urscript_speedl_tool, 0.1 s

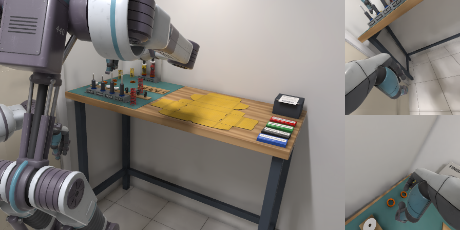R -332 420 1682, -19 98 5, 10 -3 99, 24, tips 24 28 133, 25 89 135, 8 54 93. L -442 645 1131, 0 100 0, -19 0 -98, 20, tips 22 -38 153, 30 -78 154, 6 -78 154. Base. Camera 1333, 2 36 93, 100 -6 0

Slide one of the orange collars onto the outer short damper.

speedl(in_tool([0.047, -0.014, 0.111, 0.00, 0.00, 0.00]), a=5) # right
rq_move(204) # right
set_thumb([0.000, 0.000, 0.000]) # right
set_index([0.000, 0.000, 0.000]) # right
set_middle([0.000, 0.000, 0.000]) # right
speedl(in_tool([0.000, 0.000, 0.000, 0.00, 0.00, 0.00]), a=5) # left
rq_move(212) # left
set_thumb([0.000, 0.000, 0.000]) # left
set_index([0.000, 0.000, 0.000]) # left
set_middle([0.000, 0.000, 0.000]) # left
set_base([0.000, 0.000, 0.00])
